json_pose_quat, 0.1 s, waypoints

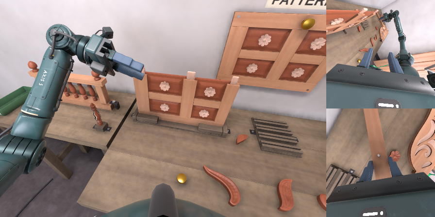R 382 -654 137, -4 -35 -93, -81 -53 24, 42. L 463 65 318, -23 -93 -30, -61 -11 79, 44. Base. Head 0 42. Camera 113 0 500, 74 0 -67, 0 -100 0
{"right": {"position": [0.382, -0.654, 0.137], "rotation": [0.169, 0.873, -0.454, 0.064], "gripper": 0.042}, "left": {"position": [0.463, 0.065, 0.318], "rotation": [0.581, 0.737, -0.330, 0.106], "gripper": 0.044}, "base": [0.000, 0.000, 0.000], "head": [0.000, 0.733]}

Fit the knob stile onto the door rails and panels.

{"right": {"position": [0.375, -0.610, 0.170], "rotation": [0.116, 0.962, -0.245, 0.030], "gripper": 0.032}, "left": {"position": [0.457, 0.019, 0.329], "rotation": [0.614, 0.688, -0.373, 0.104]}, "head": [0.001, 0.731]}
